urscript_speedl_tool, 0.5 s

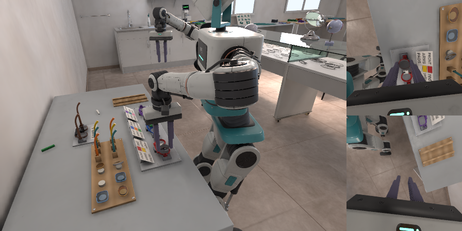R -76 314 1282, 0 100 0, -99 0 17, 28. L -49 482 638, 0 100 0, -94 0 -33, 38. Base. Camera 534, -2 48 88, 100 3 0

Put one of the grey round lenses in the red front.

speedl(in_tool([0.000, 0.000, 0.000, 0.00, 0.00, 0.00]), a=5) # right
rq_move(199) # right
speedl(in_tool([-0.009, -0.002, 0.028, 0.00, 0.00, -0.02]), a=5) # left
rq_move(181) # left
set_base([0.000, 0.000, 0.000])
